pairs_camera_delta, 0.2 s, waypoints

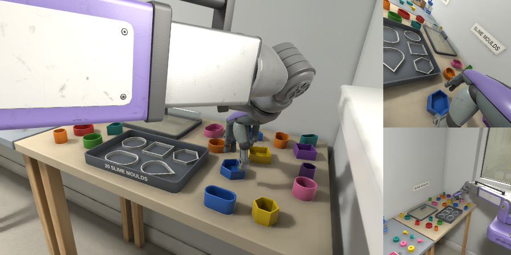R 98 63 517, -4 93 37, -15 -37 92, 65, tips 15 8 122, 24 87 123, 6 87 123, -9 31 78, -18 32 70. Base. Camera 293, 3 -93 -37

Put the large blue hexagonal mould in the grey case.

position x=+0 y=+9 z=+4 grip=-4 thumb thumb_x=+0 thumb_y=+4 thumb_z=+0 index index_x=+0 index_y=+0 index_z=+1 middle middle_x=+0 middle_y=-3 middle_z=+0 ring ring_x=+0 ring_y=-1 ring_z=-1 little little_x=+0 little_y=+0 little_z=+0
